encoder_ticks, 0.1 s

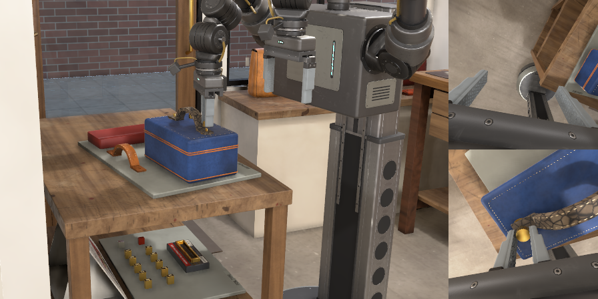R joints 129 -8 -129 93 -43 36 -148, 501 12 160, 0 0 -100, -32 -95 0, 21. L joints 143 32 -131 100 -75 41 148, 505 311 291, 0 0 -100, 0 -100 0, 110. Torso joints 706. Base. Camera 1415 1323 586, -57 -77 -30, -81 59 2
3516,1952,581,3107,1563,2461,367,21,3672,2408,555,3186,1200,2512,3729,110,706,0,0,2048

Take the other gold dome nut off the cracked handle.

3502,1983,635,3142,1501,2430,623,11,3672,2408,556,3187,1200,2512,3729,110,706,0,0,2048
